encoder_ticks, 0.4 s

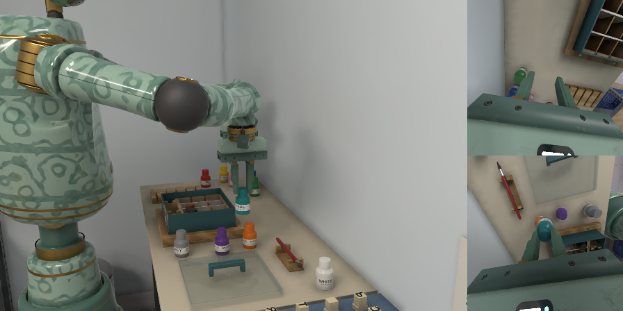R joints 79 44 -87 104 -135 103 -62, 454 -207 964, 0 0 -100, -100 0 0, 23. L joints 70 20 -70 74 104 -115 -3, 536 124 949, -1 -1 -100, -100 0 1, 42. Torso joints 387. Base. Camera 181 -1192 1299, 24 94 -24, 97 -25 -2
2947,2553,1063,3230,510,3223,1338,23,2847,2280,1254,2895,3230,737,2017,42,387,0,0,2048

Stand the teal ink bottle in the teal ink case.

2939,2381,1052,3258,458,3275,1510,18,2861,2220,1310,2590,3130,841,1724,42,387,0,0,2048
